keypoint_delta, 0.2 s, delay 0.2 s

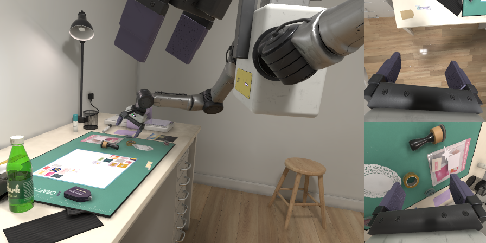R -233 392 1343, -45 89 11, -86 -47 21, 94. L -26 1 354, -38 91 17, 46 3 89, 94. Base. Camera 1235, 2 24 97, 100 -7 0

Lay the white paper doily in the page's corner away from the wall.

R503545495499500501499500501 L500500500 B500500500
